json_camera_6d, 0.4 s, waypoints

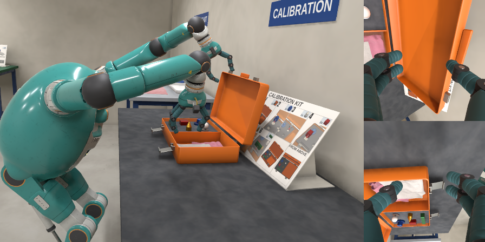R 19 22 997, -13 83 54, -98 -2 -21, 65, tips 0 -42 145, 12 40 147, -12 41 147. L 181 -206 1276, 52 79 32, 83 -56 3, 65, tips 0 42 146, 12 -41 147, -12 -41 146. Base. Camera 441, 7 -97 -25
{"right": {"position": [0.019, 0.022, 0.997], "rotation": [0.167, 0.552, -0.817, -0.978, -0.015, -0.210], "gripper": 0.065, "thumb": [0.000, -0.042, 0.145], "index": [0.012, 0.040, 0.147], "middle": [-0.012, 0.041, 0.147]}, "left": {"position": [0.181, -0.206, 1.276], "rotation": [-0.203, -0.253, 0.946, 0.827, -0.562, 0.027], "gripper": 0.065, "thumb": [0.000, 0.042, 0.146], "index": [0.012, -0.041, 0.147], "middle": [-0.012, -0.041, 0.146]}, "base": [0.000, 0.000, 0.000]}

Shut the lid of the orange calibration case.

{"right": {"position": [0.016, 0.021, 0.978], "rotation": [0.163, 0.581, -0.797, -0.978, -0.012, -0.209], "gripper": 0.066, "thumb": [0.000, -0.042, 0.145], "index": [0.012, 0.041, 0.147], "middle": [-0.012, 0.041, 0.147]}, "left": {"position": [0.200, -0.230, 1.279], "rotation": [-0.202, -0.253, 0.946, 0.778, -0.629, -0.002], "gripper": 0.066, "thumb": [0.000, 0.042, 0.146], "index": [0.012, -0.041, 0.147], "middle": [-0.012, -0.041, 0.146]}, "base": [0.000, 0.000, 0.000]}
